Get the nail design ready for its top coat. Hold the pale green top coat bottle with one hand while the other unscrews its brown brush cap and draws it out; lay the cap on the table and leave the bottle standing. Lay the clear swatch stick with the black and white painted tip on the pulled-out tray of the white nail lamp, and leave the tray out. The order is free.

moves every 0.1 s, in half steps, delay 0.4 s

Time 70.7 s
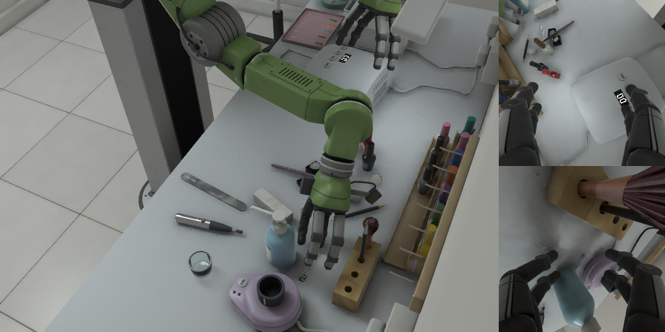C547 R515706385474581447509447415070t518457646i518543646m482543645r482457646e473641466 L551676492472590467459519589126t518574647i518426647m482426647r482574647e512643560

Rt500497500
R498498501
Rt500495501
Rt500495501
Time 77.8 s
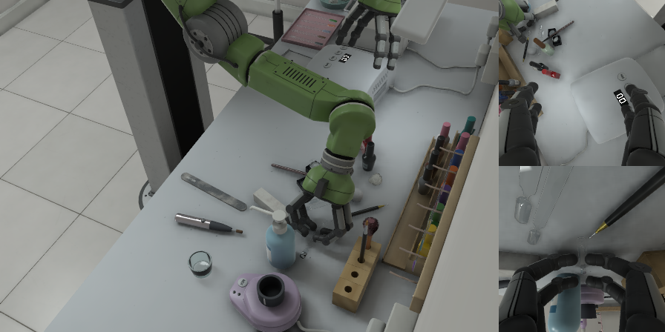C547 R516715398470585456583500444008t518488630i518511630m482512630r482488630e474641469 L551676493472590467459519589126t518574647i518426647m482426647r482574647e512643560

R496504500t500502498i500495497m500497497r500503497
Rt500504498i500494497m500496496r500505496
R496502502t500504499
Rm500496498
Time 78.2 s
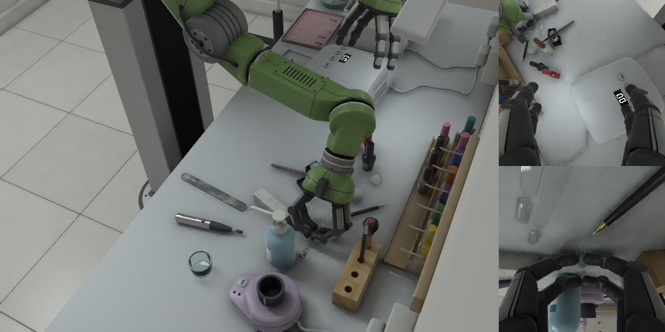C547 R516714399470585456583500444005t518489631i518510631m482508631r482492631e474641469 L551676493472590467459519589126t518574647i518426647m482426647r482574647e512643560

Rr500504498
hold
hold
R496496502
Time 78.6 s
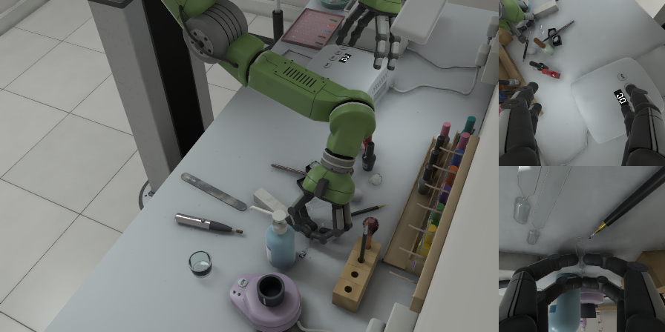C547 R516715398470585456583500444005t518489630i518510630m482506629r482494629e474641469 L551676493472590467459519589126t518574647i518426647m482426647r482574647e512643560

R496486502
R500470504m500497499r500503499
R502456508t500502499i500496499m500499500r500501500
R502446517500498500500i500497499
R501440524502494499500
R493444544509482500500i500496498m500498499r500502499
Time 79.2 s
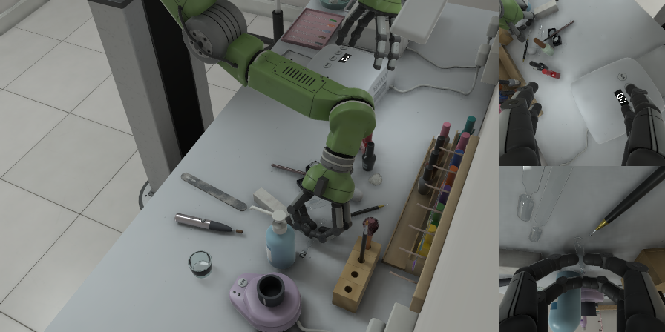C547 R516713398470585456583500444005t518489631i518509630m482506629r482494629e473641469 L551676492471590467459519589126t518574647i518426647m482426647r482574647e512643560

R483450564514468502500t500503498
R473454581519456502500i500495497m500497498r500503498
R471454589521450503500t500504498i500494497m500496498r500504498
R471456593521448503500t500504497
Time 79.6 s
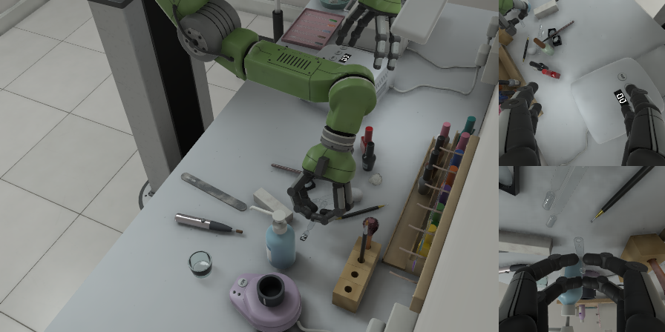C547 R516702402472585456585500447005t518489631i518509631m482507630r482493630e470642472 L551676492471590467459519589126t518574647i518426647m482426647r482574647e512643560

R472460597521446501500m500496498r500504498
R479470600518444500500
R485480604513444498500
R488488609510442497500
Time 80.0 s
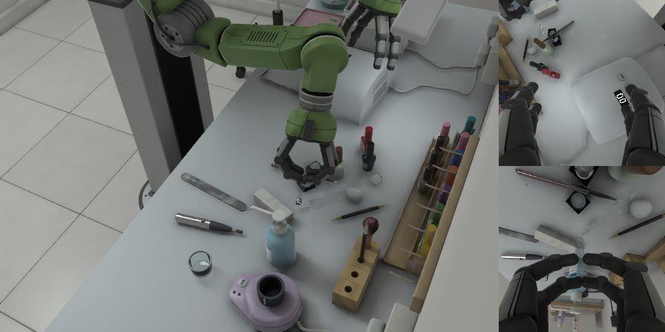C547 R512692419485591461597506477005t518489631i518509631m482506629r482494629e457645482 L551676493471590467459519589126t518574647i518426647m482426647r482574647e512643560

R490492610508442494500
R491496612508442494500
R491496612506442495500
R492496609505442493500
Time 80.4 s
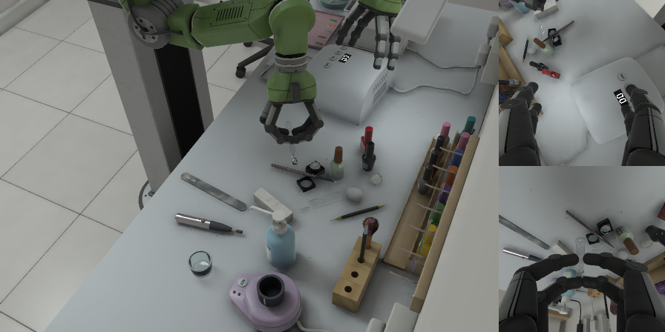C547 R508686440500594467598505517005t518489630i518509631m482506629r482494629e442646492 L551676492471590467459519589126t518574647i518426647m482426647r482574647e512643560

R492494609507440492500
R493494611507440492500e445494483
R495496610507440492500e455498473 Le502502499
R498498608504442491500
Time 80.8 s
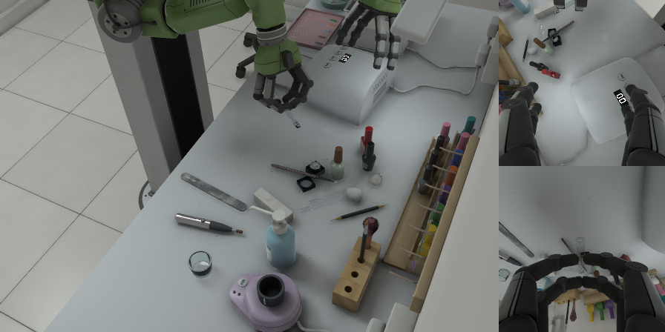C547 R507685463517595474583501556005t518489630i518509631m482506629r482494629e426644497 L551676493471590467459519589126t518574647i518426647m482426647r482574647e512643559

R503498608502444490500
R511500606497444486500
R518504603495446482500i500493496
R523504605493446481500
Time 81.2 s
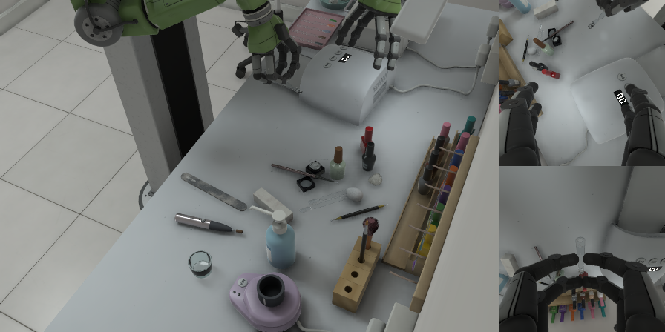C547 R506684483529595486557495582005t518489630i518509631m482506629r482494629e413643493 L551676493471590467459519589126t518574647i518426647m482426647r482574647e512643559

R525506604492446479500
R523516594493452481500
R518532576495462485500
R514550551497476490500
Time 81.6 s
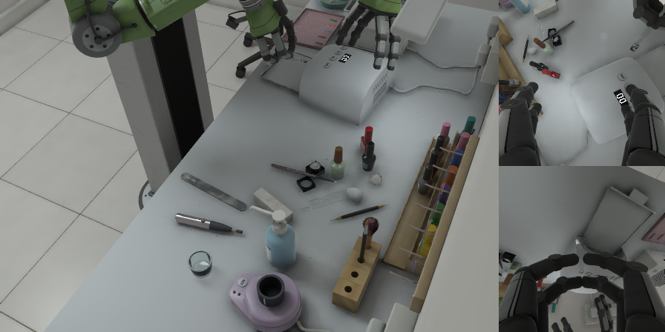C547 R509683505541591498520493598005t518489630i518509631m482506629r482494629e412643483 L551676492471590467459519589126t518574647i518426647m482426647r482574647e512643559

R510568529500488496500
R505578513
R504576507
R502564504
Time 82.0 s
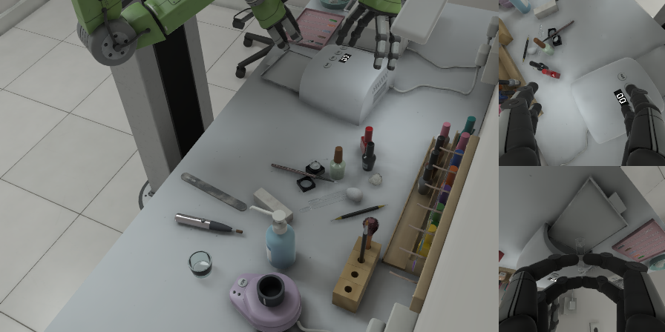C547 R515688526552585508485500599005t518489630i518509631m482506629r482494629e418645478 L551676493472590467459519589126t518574647i518426647m482426647r482574647e512643559

R501550502
R501530502t500503499m500497498r500503498
Rt500501500i500496497m500499500r500501500
hold
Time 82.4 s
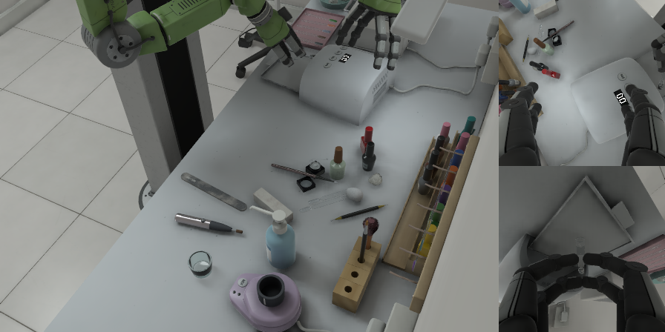C547 R516703528552585510482500598005t518489630i518509631m482506629r482494629e420647478 L551676493472590467459519589126t518574647i518426647m482426647r482574647e512643559

hold
R498510501
R500522500497500499500
R500522500
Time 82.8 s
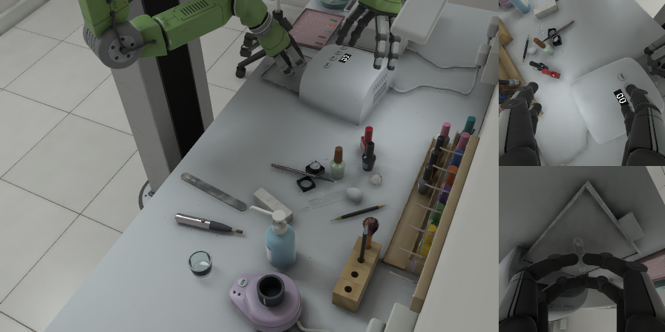C547 R516709528552585510482499598005t518488631i518509630m482506630r482493630e420648479 L551676493471590467459519589126t518574647i518426647m482426647r482574647e512643559

R498512501t500503498i500498500
R498506501
hold
hold
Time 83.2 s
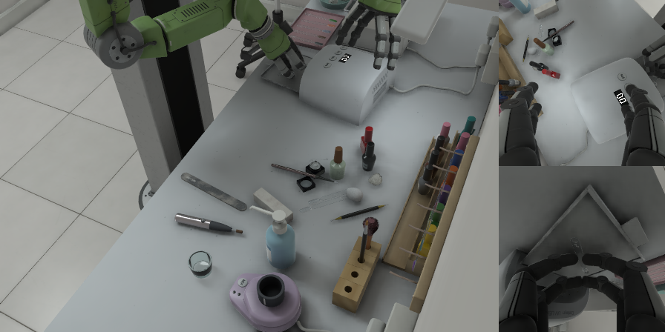C547 R517711528552585509482500598005t518488631i518508630m482507630r482493630e421648479 L551676493472590467459519589126t518574647i518426647m482426647r482574647e512643559

hold
Rt500501499i500498499m500499499r500501499
Rt500499500i500499500m500499500r500501500
Ri500501500m500501500r500499500
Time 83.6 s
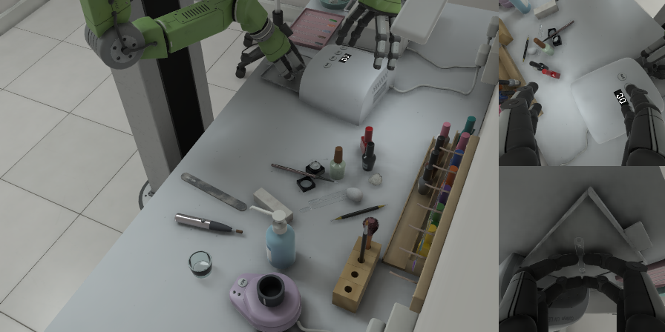C547 R517713528552585509482500598005t518489631i518509631m482507630r482493630e421648479 L551676493471590467459519589126t518574647i518426647m482426647r482574647e512643559

Rt500498500i500502500m500502500r500498500
Rt500497500i500504500m500503500r500497500
Rt500497500i500504500m500503500r500497500
Rt500495500i500507500m500508500r500492500
Ri500505500
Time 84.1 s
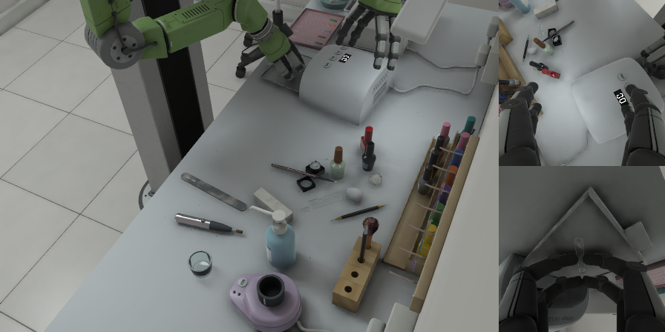C547 R517713528552585509482500598005t518488631i518509631m482507630r482493630e421648479 L551676493471590467459519589126t518574647i518426647m482426647r482574647e512643559

Rm500506500
hold
Rt500501500
hold
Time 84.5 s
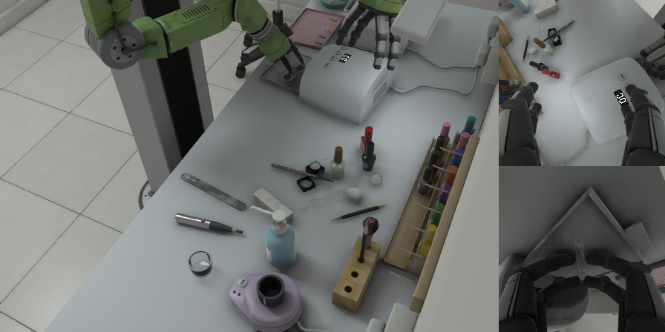C547 R517713528552585509482501598013t518484631i518514631m482511630r482489630e421648479 L551676493471590467459519589126t518574647i518426647m482426647r482574647e512643559

R498490501
R498472501502500499500
R496452500
R491436496
R485430488503504501500
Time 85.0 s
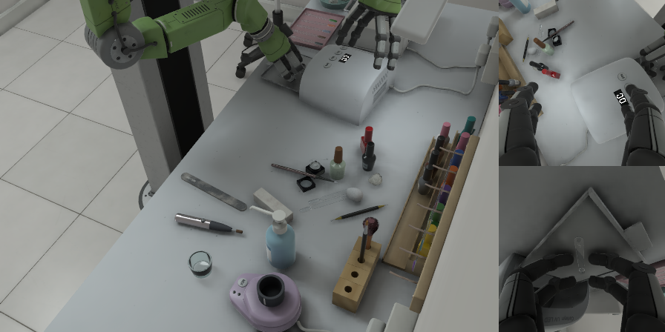C547 R517713528552585509482500598018t518483631i518517631m482517630r482484630e421648479 L551676493471590467459519589126t518574647i518426647m482426647r482574647e512643559

R481430476506514504500
R475440459513532507500
R469454439521552512500
R468464427527568513500
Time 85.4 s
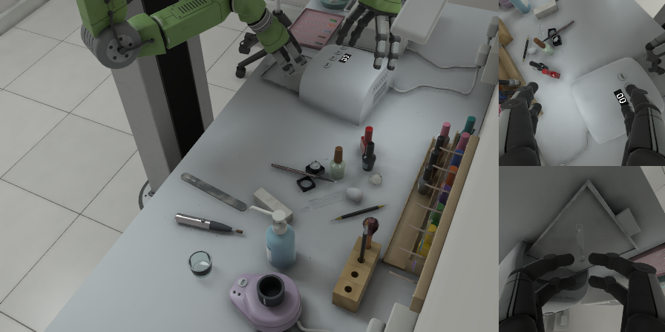C547 R516704528553584510482500598018t518483631i518517631m482517630r482484630e419647478 L551676493471590467459519589126t518574647i518426647m482426647r482574647e512643559

R469468420530574514500
R472474418528576515500
R478480417526574512500
R486488418522572509500
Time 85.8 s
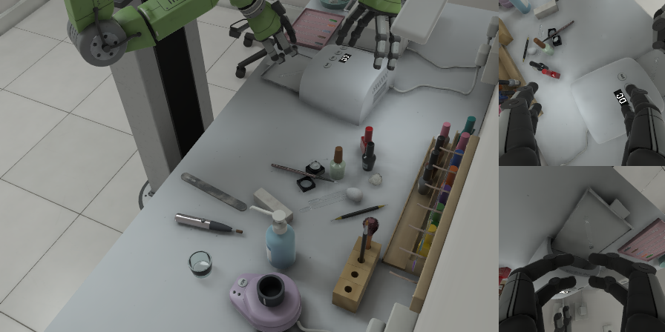C547 R511691519550586507503490599018t518483631i518517631m482517630r482484630e412643477 L551676493471590467459519589126t518574647i518426647m482426647r482574647e512643559

R492494417520572508500e497504562 Le500498500
R496496417518572509500
R498498416517572507500
R497498414519572506500
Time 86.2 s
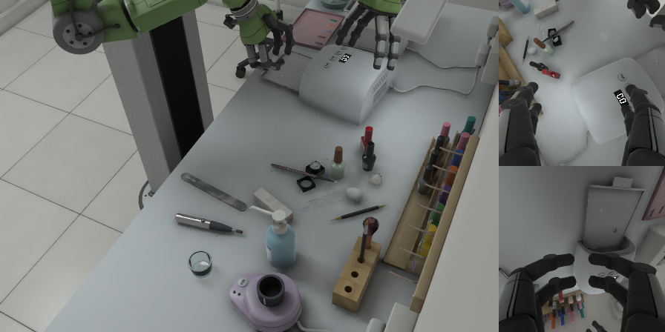C547 R505686504544590501549475583018t518483631i518517631m482517630r482484630e403639484 L551676492471590467459519589126t518574647i518426647m482426647r482574647e512643559

R498498411520574508500
R498498429514560506500
R498498465506532504500
R498498492
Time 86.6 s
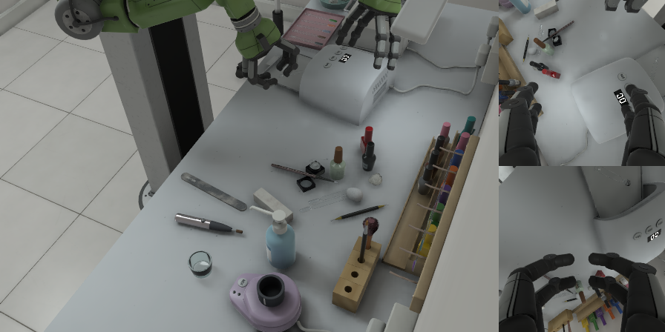C547 R504685484537593493587468537018t518483631i518517631m482517630r482484630e405640497 L551676493472590467459519589126t518574647i518426647m482426647r482574647e512643559

hold
hold
Rt500498502i500502502m500502502r500497502
Rt500486511i500514511m500514511r500486511
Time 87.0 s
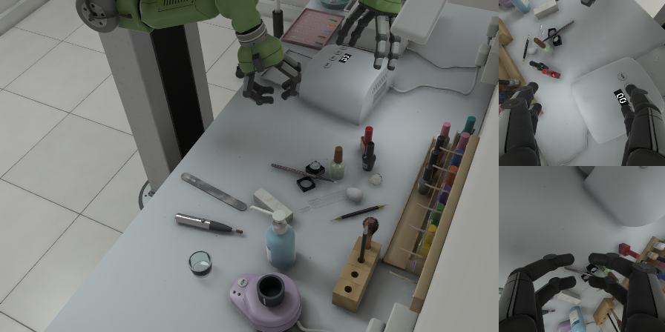C547 R503685470529595491595470496018t518483631i518517631m482517630r482484630e414642503 L551676492471590467459519589126t518574647i518426647m482426647r482574647e512643559

Rt500467517i500535517m500535518r500465518
Rt500454514i500544514m500544515r500456515
Rt500461505i500539505m500538505r500461505
Rt500475498i500526498m500526498r500474498
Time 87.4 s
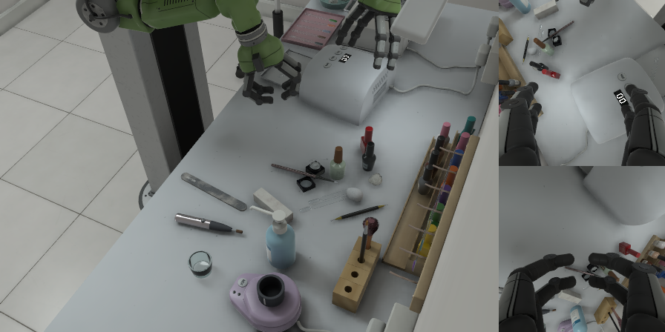C547 R503685470529595490595470495019t518483631i518517631m482517631r482483631e414642503 L551676493472590467459519589126t518574647i518426647m482426647r482574647e512643559

Rt500489498
Ri500506499
hold
Rr500499500
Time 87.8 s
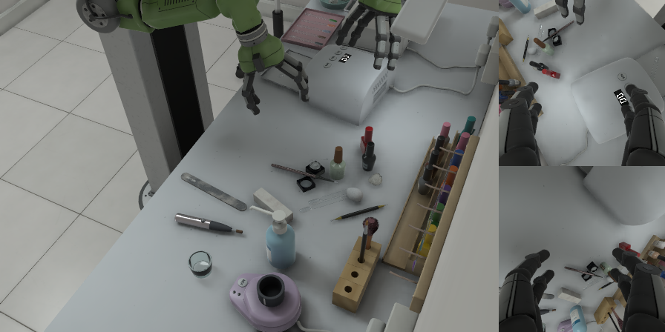C547 R503685470529595490595470496108t518437649i518561649m482560649r482439649e414642503 L551676492471590467459519589126t518574647i518426647m482426647r482574647e512643559

R503500496503512501500t500508500i500494500m500495500r500506500
R513500487510538502500t500512500i500488500m500489500r500512500
R523498479516558501500t500511500i500489500m500488500r500512500
R526498476519568502500t500508500i500489500m500489500r500511500
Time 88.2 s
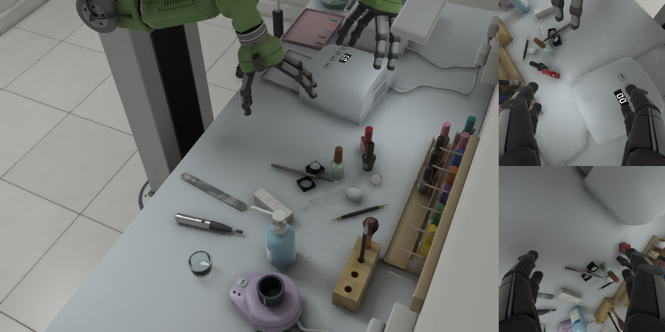C547 R503685470529595490595470496126t518426647i518574647m482574646r482427646e414642503 L551676492471590467459519589126t518574647i518426647m482426647r482574647e512643559

R526500476517568503500t500506500i500489500m500489500r500512500e552510483 Le500498500
R524500477517568503500t500505500i500489500m500488500r500512500
R524498477517568503500t500505500i500489500m500488500r500512500 L495494503493508490500t500495500i500505500m500505500r500495500
R523498475517568503500t500506500i500489500m500488500r500512500 L487486505478522469500t500489500i500511500m500511500r500489500
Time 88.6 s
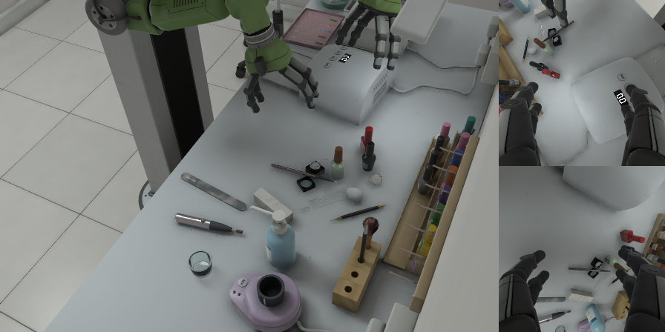C547 R506685467526596490592472472110t518437647i518563647m482563647r482437647e420642501 L551676493472590467459519589126t518574647i518426647m482426647r482574647e512643559

R523498475514570502500t500508499i500489500m500488500r500512500 L478482505469534451500t500488500i500512500m500512500r500488500
R522498478513570503500t500508500i500489500m500488500r500512500 L472482503469540444500t500490500i500511500m500511500r500489500
R524498477511570504500t500509500i500488500m500488500r500512500 L470482499476542438500t500493500i500511500m500511500r500489500
R526498476511570504500t500509500i500488500m500488500r500512500 L470488495485542434500t500495500i500511500m500511500r500489500
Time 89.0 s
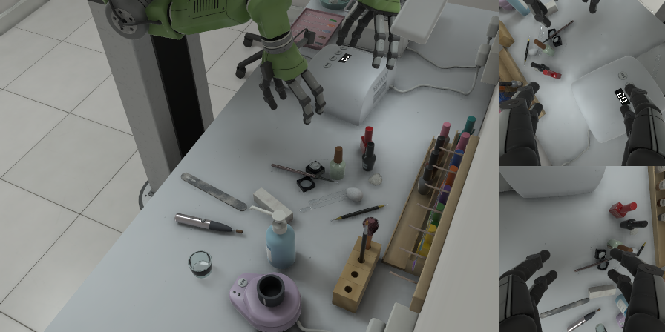C547 R512685461518598491562482424088t518445647i518549647m482548647r482453647e430643497 L551675492475590465464525590126t518571647i518429647m482429647r482571647e511643560

R526500476511570504500t500509500i500488500m500489500r500510500 L469492491492542430500t500495500i500511500m500511500r500489500
R526500476509570504500t500511500i500494500m500495500r500505500 L467494488499544431500t500494500i500511500m500511500r500489500
R525500474507568505500t500512500i500494500m500496500r500504500 L467496488504544433500t500493500i500511500m500511500r500489500
R524498477507570505500t500512500 L468500485511544434500t500492500i500511500m500511500r500489500
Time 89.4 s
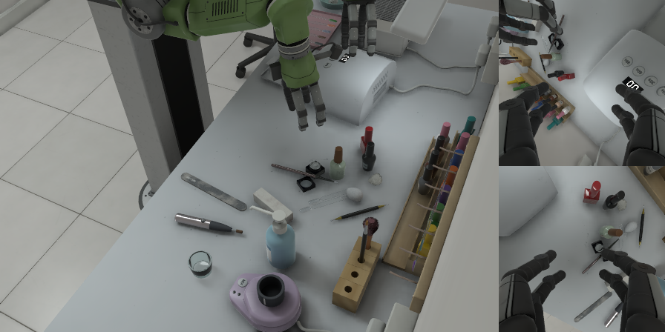C547 R517685456512599493518491402064t518456647i518536647m482534647r482467647e440641493 L546672492500587451506549587098t518558647i518444647m482444647r482556647e497649570

R524498477507570505500t500503499i500493499m500493499r500506499 L467502483516542434500t500491500i500512500m500512500r500488500
R526498476507570505500t500502500i500499500m500499500r500501500 L467506483520542436500t500491500i500505500m500505500r500495500
R521508478504560504500t500503500 L469508482523542439500t500491500i500505500m500505500r500495500
R513526487504540503500i500502500 L470508479527544442500t500490500i500504500m500504500r500496500
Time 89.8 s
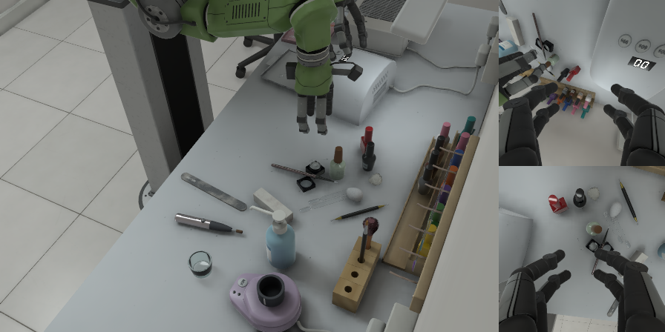C547 R522686450505600496468497405041t518469647i518526647m482526647r482474647e450638488 L541671489526581447554533577077t518550647i518457647m482457647r482543647e487650581

R506532495503520501500t500502500 L470512479531544442500t500497499i500507499m500507499r500493499
R501518497500508500500r500499500 L470514481533544441500t500486497i500524494m500524494r500476494
R498504501e500518500 L472516480534544443500t500496500i500501500m500501500r500499500e504498503
L472516480537544444500i500495501m500495501r500505501
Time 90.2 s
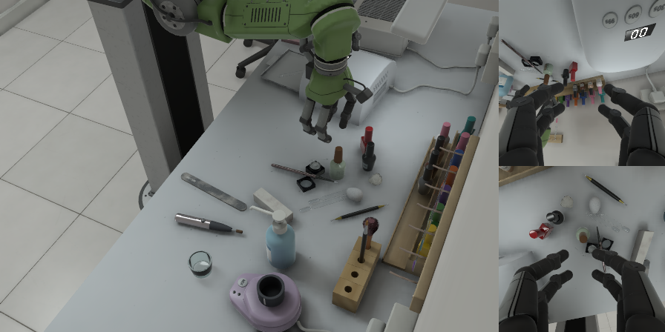C547 R527687446500600499430499429033t518474647i518524647m482524647r482477647e459633483 L535672485545573448582490557057t518539647i518465647m482465647r482535647e485650587

L474518479537544444500
L476520479537544445500
L477522480539544444500
L477524480539544444500r500501500
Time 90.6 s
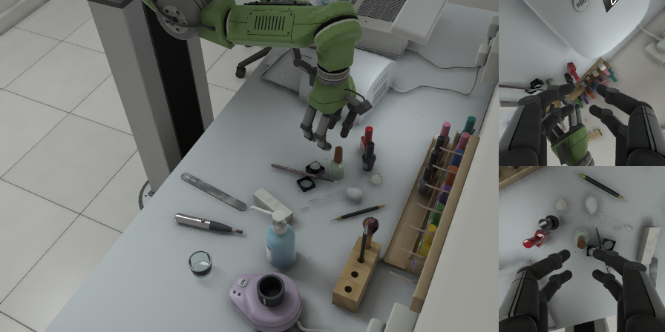C547 R528691445499600500425500433033t518475647i518525647m482524647r482476647e461635482 L529675481557564448581445522036t518529646i518477645m482477645r482523645e486650588

L478526479539544444500i500499500m500499500
L480526479539544444500
L481526480538544443500
L484528481537542444500
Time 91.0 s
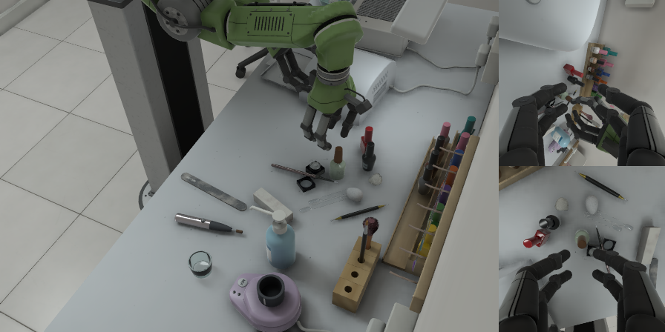C547 R528691445499600500426499433033t518475647i518525647m482524647r482476647e461636482 L525679476565553445551417479046t518531647i518469647m482469647r482531647e488651587

L487530482535542444500
L489532483534540443500
L490534485533540441500
L489534483532540439500
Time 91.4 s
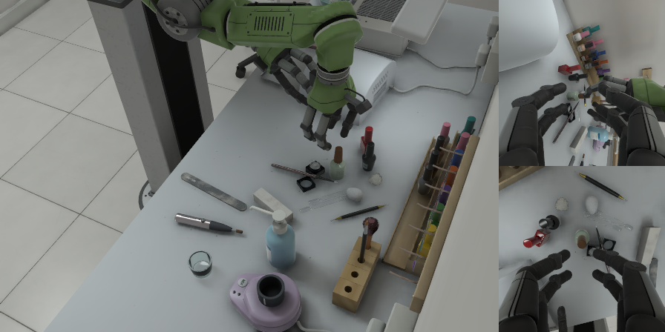C547 R528691445500600500426500433033t518475647i518525647m482524647r482476647e460636482 L521684471566543438503416445046t518531647i518469647m482469646r482531647e488651586

L491536482531538437500
L494538483528536436500
L496538484527534437500
L498540487522530446500
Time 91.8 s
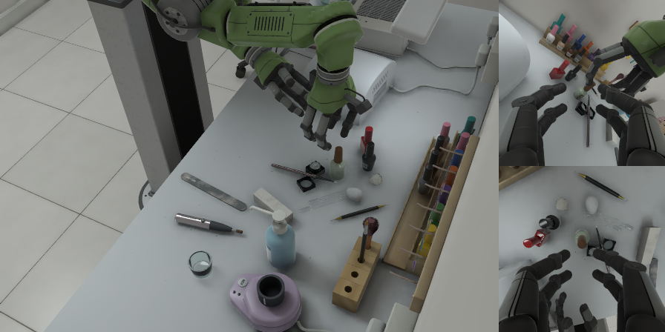C547 R528691445500600500426500433033t518475647i518525647m482524647r482476647e460636482 L519691467563532429454441433046t518531647i518469646m482469646r482531647e488652586

L501540488516522461500
L502536490509512478500
L502534490504506491500
L504534491501502497500
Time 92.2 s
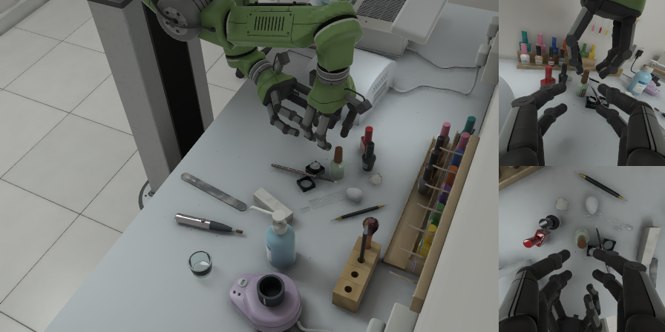C547 R528691445500600500426500433033t518475647i518525647m482524647r482476647e460636482 L518698463556522420423479440046t518531647i518469646m482469646r482531647e488653583

L504528494
hold
hold
hold
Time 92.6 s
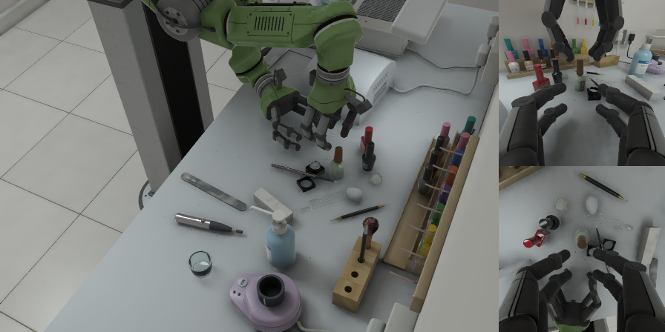C547 R528691445500600500426499433033t518475647i518525647m482524647r482476647e460636482 L518706460551518416415500448046t518531647i518469646m482469646r482531647e487654578

hold
L501500502
R502504499
R505516493
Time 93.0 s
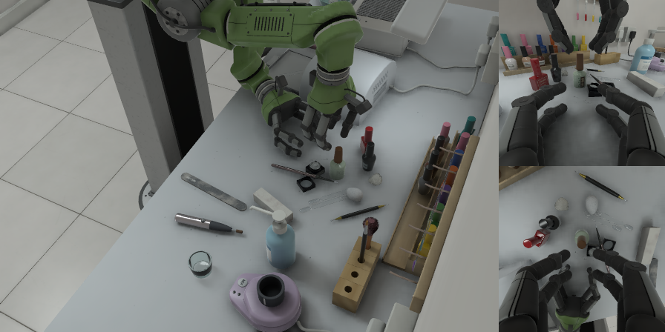C547 R528691445500600500426500433033t518475647i518525647m482524647r482476647e460636482 L518710459551517416415500448046t518531647i518469646m482469646r482531647e487654575

R506528490
R505532493
R503530496
R500528500
R498524501499500498500
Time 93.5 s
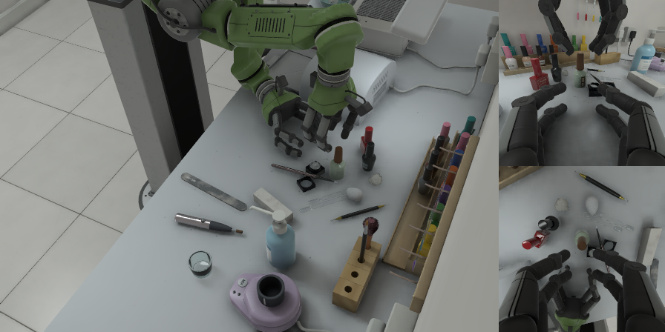C547 R528692444499600500426499433033t518475647i518525647m482524647r482476647e461636481 L519710459551518416415500448046t518531647i518469646m482469646r482531647e487654575

R499512503
hold
hold
hold
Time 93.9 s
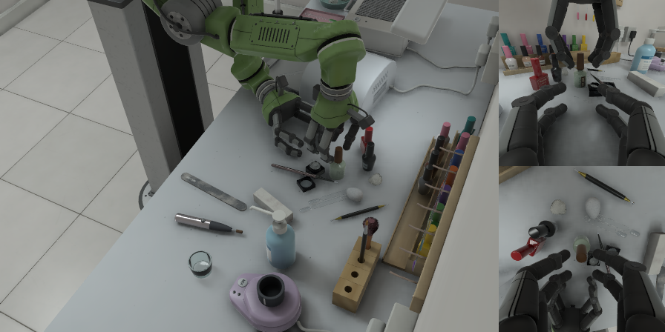C547 R529699443499600500426499433033t518475647i518525647m482524647r482476647e462638481 L519710459551518416415500448046t518531647i518469646m482469646r482531647e487654575

R498498501t500505500i500495500m500495500r500505500
hold
Rt500505500i500495500m500495500r500505500
Rt500505500i500495500m500495500r500505500
Rt500505500i500495500m500495500r500505500
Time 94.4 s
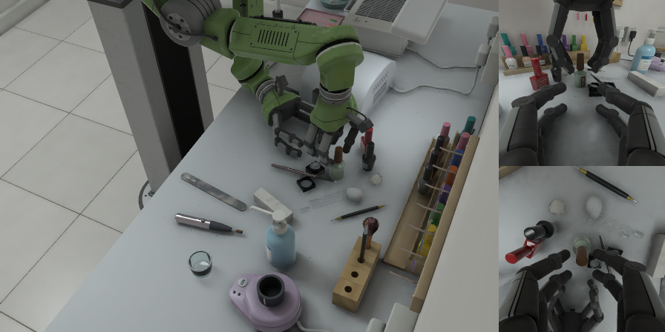C547 R529701443500600500426500433033t518476647i518524647m482524647r482476647e462638481 L519710459551518416415500448046t518531647i518469646m482469646r482531647e487654575

Rt500505500i500495500m500495500r500505500
Rt500505500i500495500m500495500r500505500
Rt500501500i500499500m500495500r500505500
Rm500495500r500505500
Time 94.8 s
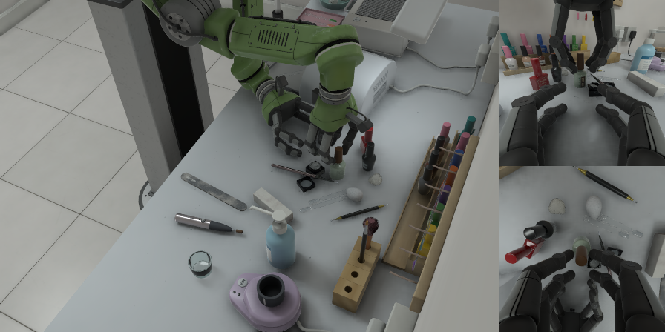C547 R529701443500600500426500433020t518483647i518518647m482518647r482482647e462638481 L519710459551518416415500448046t518531647i518469646m482469646r482531647e487654575

Rt500500499m500494500r500505500
Rm500494500r500505500
Rm500494500r500505500
Rt500506498i500491497m500493497r500507497
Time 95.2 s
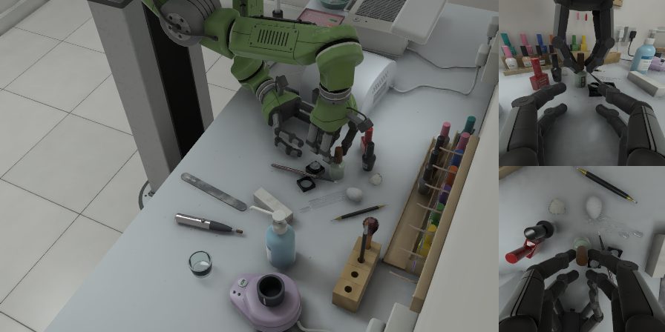C547 R529701443500600500426500433015t518485647i518516647m482512647r482488647e462638481 L519710459551518416415500448046t518531647i518469646m482469646r482531647e487654575

Rt500520491i500472486m500475485r500525485
Rt500531482i500458472m500461469r500539470
Rt500535478i500454465m500458463r500542464
Rm500458464r500542464
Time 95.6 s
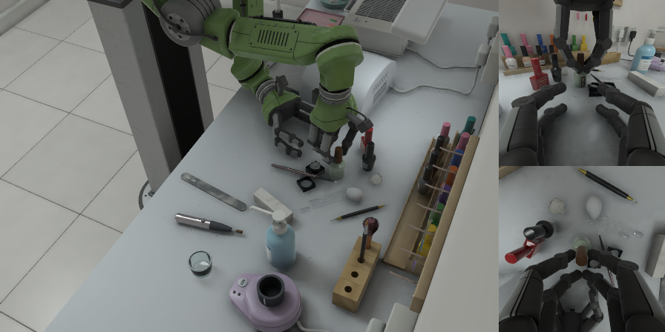C547 R529701443500600500426500433016t518484647i518516647m482507647r482493647e462638481 L519710459551518416415500448046t518531647i518469646m482469646r482531647e487654575

Rt500533479i500454466r500542465
Rt500529483i500458472m500463472r500537472
Rt500523488i500466480m500470480r500530480
Rt500517492i500474487m500478487r500522487
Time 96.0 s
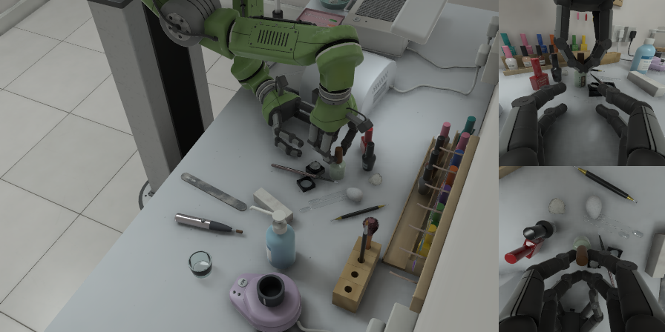C547 R529701443500600500426500433010t518488646i518514646m482504645r482495645e462638481 L519710459551518416415500448046t518531647i518469647m482469646r482531647e487654575

R499488503t500515493i500476488m500480488r500521488
R498468501t500516493
R497454504500498500500
R495454507500492500500
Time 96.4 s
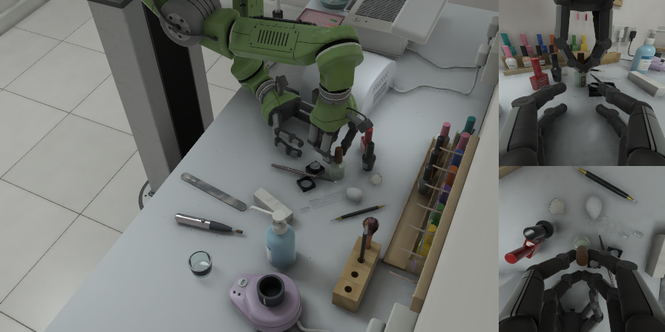C547 R529701443500600500426500433011t518487646i518514646m482504645r482495645e462638481 L519710459551518416415500448046t518531647i518469646m482469646r482531647e487654575

R488464513500478500500t500520490i500471485m500474484r500525485
R477482521500460500500t500524488i500467481m500470480r500530481
R470494529500448500500t500527485i500463477m500466476r500534476
R467502532501442502500t500530482i500459472m500463471r500537472
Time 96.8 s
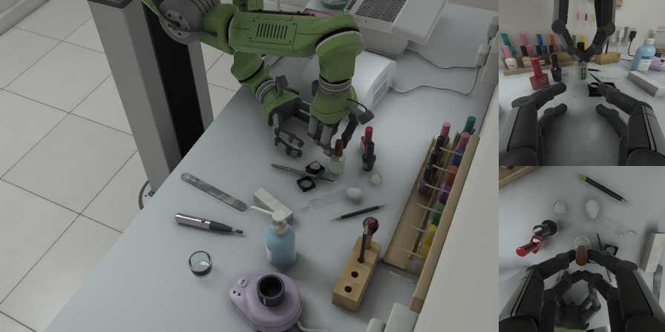C547 R529696443500600500426500433011t518487646i518514646m482505645r482495645e461637481 L519710459551518416415500448046t518531647i518469646m482469646r482531647e487654575

R467504532501446502500t500532480i500455468m500460467r500540468
R471506530500458500500t500533478i500454465m500458464r500541465
R475506530500472500500m500458465
R479508530500486500500t501533479
